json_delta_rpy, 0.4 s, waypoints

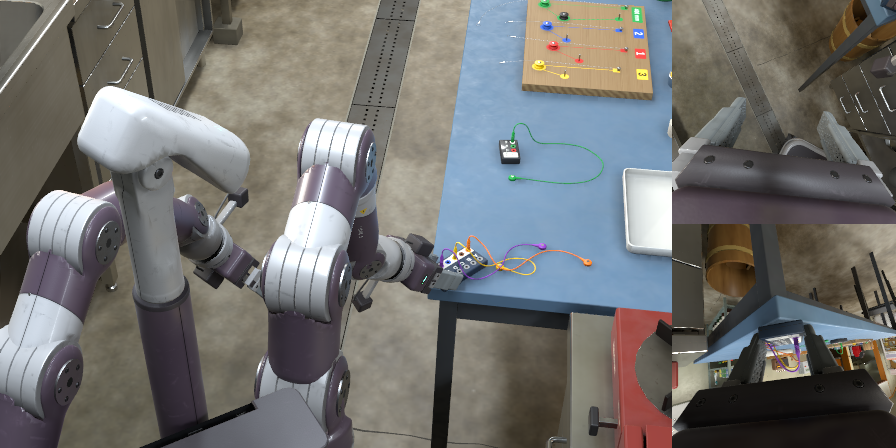R 303 -554 21, 15 -76 -63, 98 19 0, 49. L 391 -255 66, 17 -49 -85, -94 -33 0, 93. Camera -773 171 1216, 68 -34 -65, -46 -89 -2

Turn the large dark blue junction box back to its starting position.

{"right": {"position": {"x": 1.9, "y": -4.4, "z": -0.2}, "rotation": {"roll": 0.1, "pitch": -0.1, "yaw": 1.5}, "grip": 0.42}, "left": {"position": {"x": 0.1, "y": -0.1, "z": -0.1}}}
